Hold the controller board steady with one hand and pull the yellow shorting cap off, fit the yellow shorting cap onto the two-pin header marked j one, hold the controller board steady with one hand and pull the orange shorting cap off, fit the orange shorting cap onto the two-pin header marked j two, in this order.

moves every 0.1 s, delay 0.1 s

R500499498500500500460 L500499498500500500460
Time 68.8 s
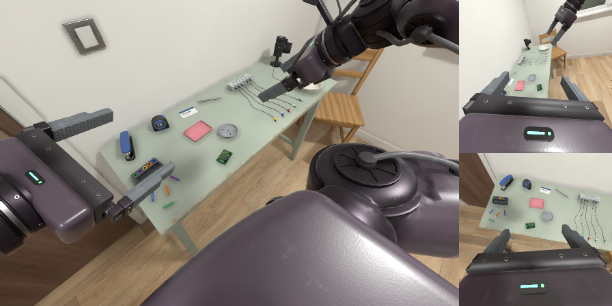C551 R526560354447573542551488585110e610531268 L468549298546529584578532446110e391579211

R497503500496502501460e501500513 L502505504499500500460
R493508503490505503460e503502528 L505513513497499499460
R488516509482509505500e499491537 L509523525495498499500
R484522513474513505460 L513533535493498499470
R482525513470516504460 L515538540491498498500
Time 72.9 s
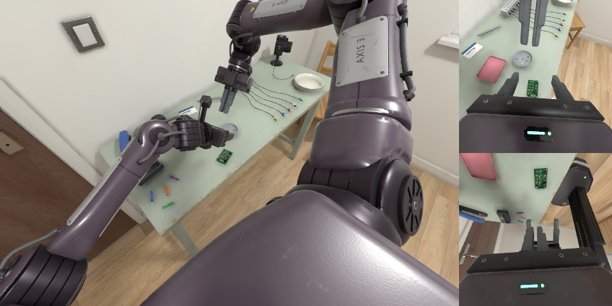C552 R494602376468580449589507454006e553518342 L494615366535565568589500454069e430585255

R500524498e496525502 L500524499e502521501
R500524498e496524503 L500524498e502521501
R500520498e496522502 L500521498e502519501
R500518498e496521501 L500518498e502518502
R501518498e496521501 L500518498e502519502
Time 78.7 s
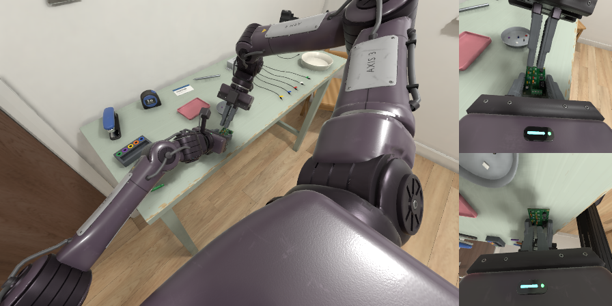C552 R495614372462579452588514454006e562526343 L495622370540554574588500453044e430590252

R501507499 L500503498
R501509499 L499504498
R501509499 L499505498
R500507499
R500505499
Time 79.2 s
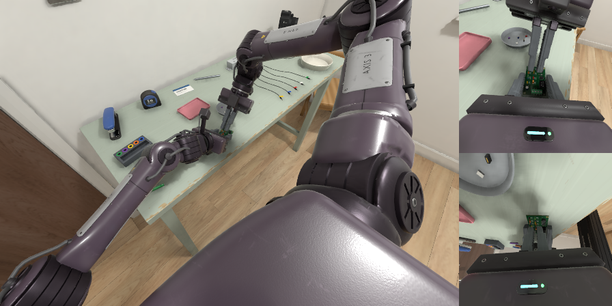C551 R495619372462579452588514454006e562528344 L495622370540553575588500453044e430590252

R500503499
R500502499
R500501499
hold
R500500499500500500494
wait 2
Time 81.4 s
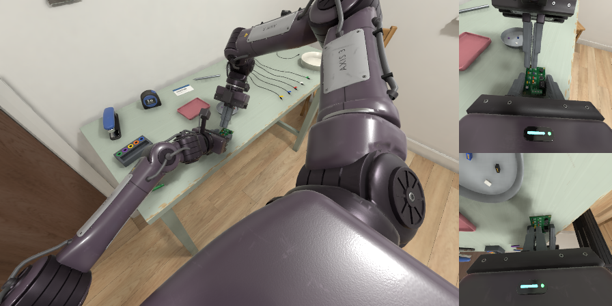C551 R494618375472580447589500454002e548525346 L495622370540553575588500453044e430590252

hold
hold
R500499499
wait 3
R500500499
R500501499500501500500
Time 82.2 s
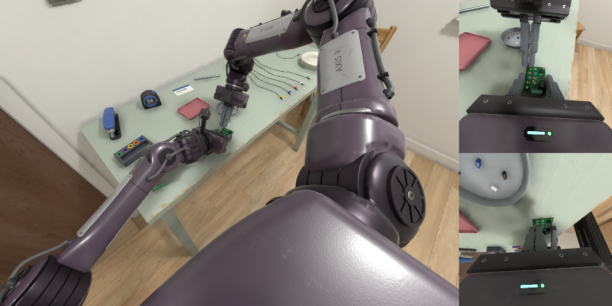C551 R494619376472580447589500453002e547526347 L495622370540553575588500453044e430590252

hold
R500500499
R500501498
hold
R500501499
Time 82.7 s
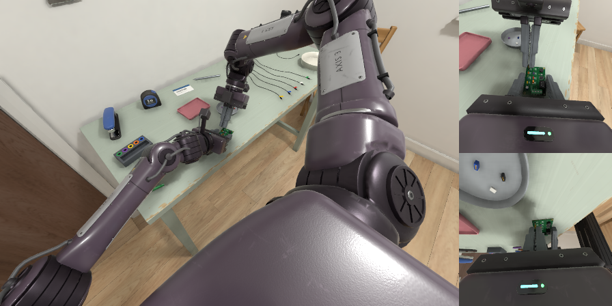C551 R494619376471580447588500453002e548526347 L495622370540553575588500453044e430590252

R501501499
hold
R500501499
hold
hold
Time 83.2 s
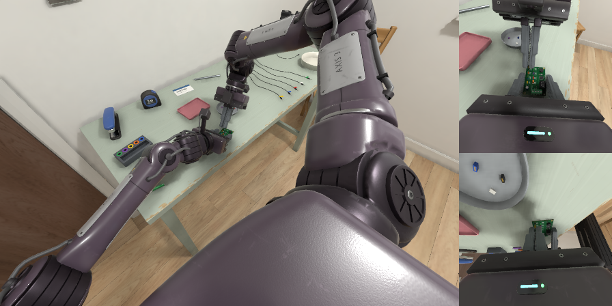C551 R494620376471580447588500453002e548526347 L495622370540553575588500453044e430590252

hold
R500502499
R500503499
R500503499
R500503499
hold
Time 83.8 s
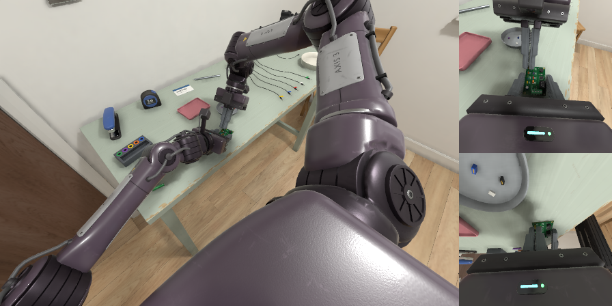C551 R494621377471580447588500453002e547527347 L495622371540553575588500453044e430590252

R500502499
R500500499
R500498499
R500499499
hold
R500500499
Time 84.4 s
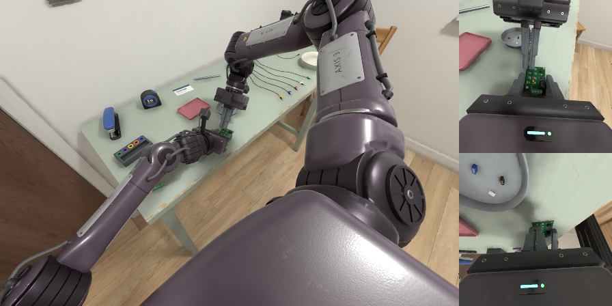C551 R494620376471580447588500453002e548527347 L495622370540553575588500453044e430590252

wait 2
R500500499500500500510
R500500499500500500506
R500499499
R500498499
R502497498500500499500
R501494498
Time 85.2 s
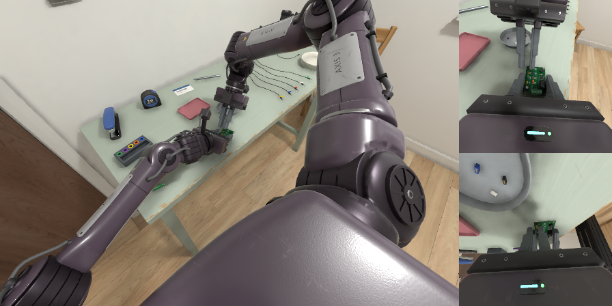C551 R494620376471580447588500453006e548527347 L495622370540553575588500452044e430590252

R501493497501500500500
R503494495501500502500
R503494491502500503500
R501495486502500504500
R497496484502500505500
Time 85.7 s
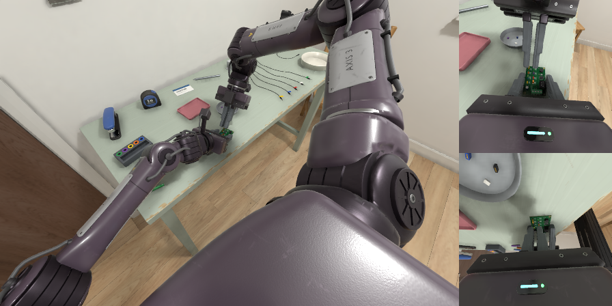C551 R494617373468580449588505453006e555525345 L495622370540553574588500452044e430590252

R494498484503500505500
R494501486503500505500
R495503490502500504500
R497502495501500502500
hold
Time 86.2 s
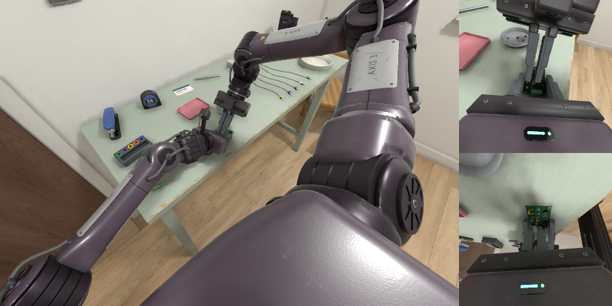C551 R492618367462579452587514453006e564528343 L495622370540553574588500452044e430590252

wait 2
R501501498
R501503498
R502503498
hold
R501501499
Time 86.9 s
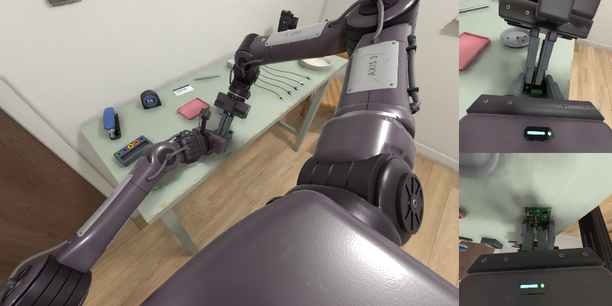C551 R492619367462579452587514453006e564529343 L495622370540553574588500452044e430590252

hold
R500502499
R500503499
R500503499
hold
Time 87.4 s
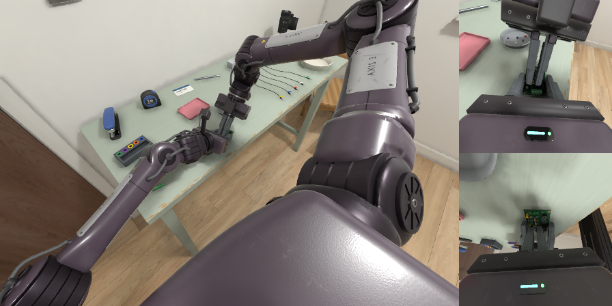C551 R492620367462579452587514453006e564529343 L495622370540553574588500452044e430590252

hold
R500500499500500500494
hold
hold
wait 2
L498505499
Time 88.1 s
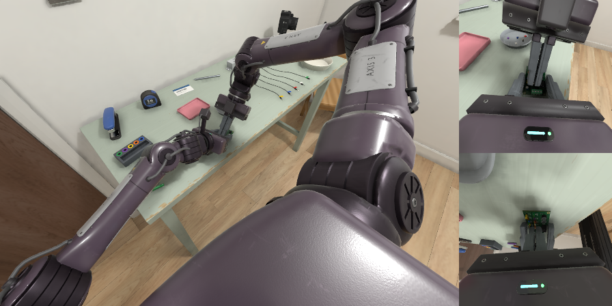C551 R492620367462579452587514453002e564529343 L495622370540553575588500452044e430590252

hold
hold
R500499499497500494500
R500498499495500489500
R500496499496500491500
R500495499498500496500
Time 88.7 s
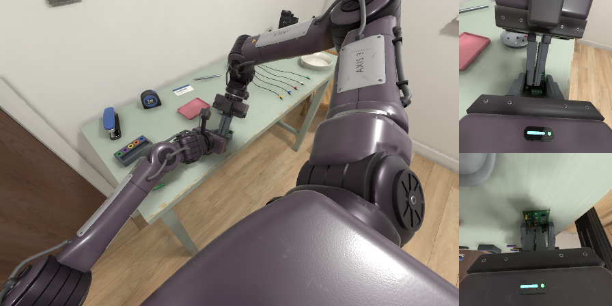C551 R492620367470580448588502453002e558527345 L496622370540553574588500452044e430590252

R500493499
R501493499
R502495502
R503497505
R505499508
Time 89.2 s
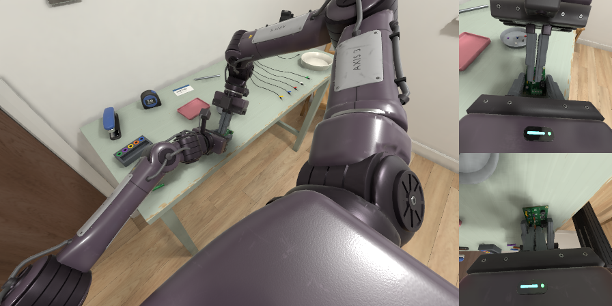C551 R493618368471580447588500453002e555525345 L495622370540553574588500452044e430590252

R506500510
R505501508
R503502504
R501502501
hold
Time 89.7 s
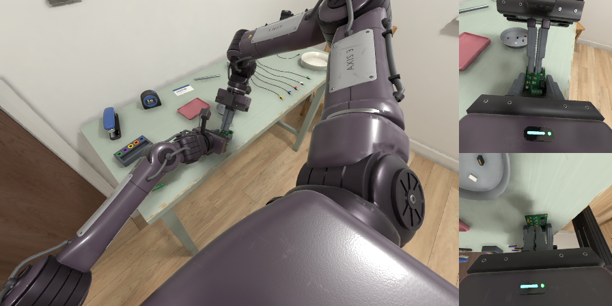C551 R495619372471580447588500453002e552525345 L495622370540553574588500452044e430590252

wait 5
R499499499
hold
hold
hold
R501500499
R501500499500501500500
R500501499
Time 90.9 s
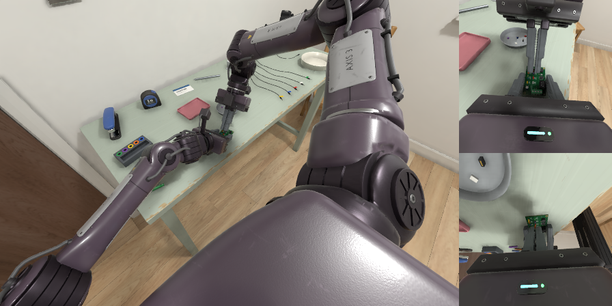C551 R495619372471580447588500452002e553525346 L495622370540553575588500452044e430590252

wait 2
R500500499
R500501499
R500502499
hold
R500501499
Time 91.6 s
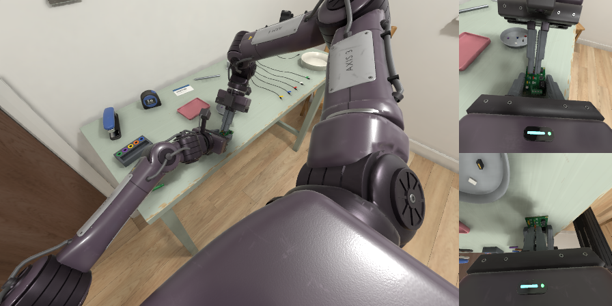C551 R495620372471580447588500452002e552526346 L495622370540553575588500452044e430590252

R500501499
hold
hold
R500502499
R500503499
R500503499
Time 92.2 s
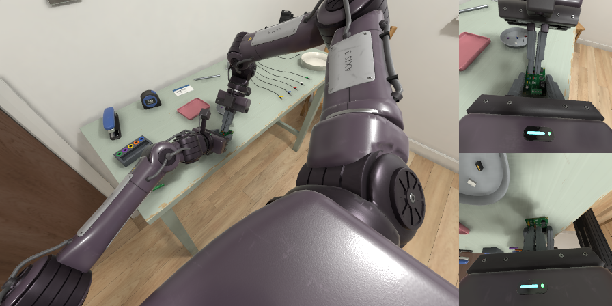C551 R495620372471580447588500452002e552526346 L495622370540553575588500452044e430590252

R500503499
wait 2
R500500499
R500498499
R500499499
R500500499
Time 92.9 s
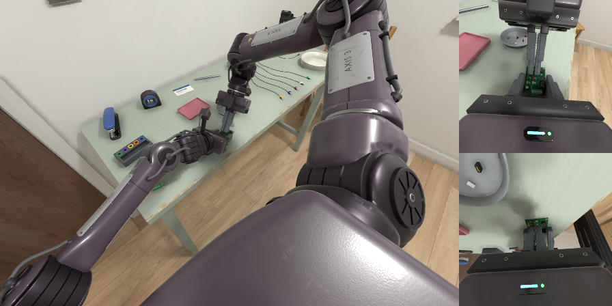C551 R495620372471580447588500452002e552526346 L495622370540553575588500452044e430590252

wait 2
R500500499500500500510
R500500499500500500506
hold
R500499499
R498497500 L499503499
R499495499 L500501498
